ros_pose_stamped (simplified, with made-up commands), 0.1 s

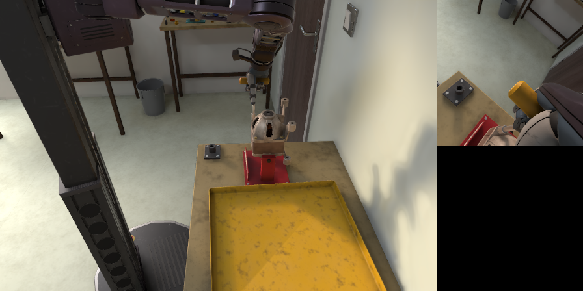R 431 -66 276, -22 -29 -93, 29 89 -34, 55, tips 11 -11 103, 17 34 55, 4 81 105, -8 29 51, -16 27 51. Base. Camera 53 -822 767, 26 74 -62, 93 -36 -4
pose: {position: {x: 0.4311, y: -0.0659, z: 0.2755}, orientation: {x: -0.163, y: -0.970, z: 0.162, w: 0.084}}
gripper: {position: 0.0554}
thumb: {thumb_x: 0.0114, thumb_y: -0.0105, thumb_z: 0.1031}
index: {index_x: 0.0165, index_y: 0.0339, index_z: 0.0546}
middle: {middle_x: 0.0035, middle_y: 0.0811, middle_z: 0.1052}
ring: {ring_x: -0.0081, ring_y: 0.0294, ring_z: 0.0514}
little: {little_x: -0.0164, little_y: 0.0272, little_z: 0.0507}
base: {forward: 0.0000, left: 0.0000, turn_left: 0.000}

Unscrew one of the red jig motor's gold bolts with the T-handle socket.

pose: {position: {x: 0.4309, y: -0.0663, z: 0.2742}, orientation: {x: -0.163, y: -0.970, z: 0.162, w: 0.084}}
gripper: {position: 0.0567}
thumb: {thumb_x: 0.0115, thumb_y: -0.0103, thumb_z: 0.1027}
index: {index_x: 0.0167, index_y: 0.0361, index_z: 0.0517}
middle: {middle_x: 0.0035, middle_y: 0.0814, middle_z: 0.1053}
ring: {ring_x: -0.0082, ring_y: 0.0325, ring_z: 0.0496}
little: {little_x: -0.0152, little_y: 0.0273, little_z: 0.0498}
base: {forward: 0.0000, left: 0.0002, turn_left: 0.000}
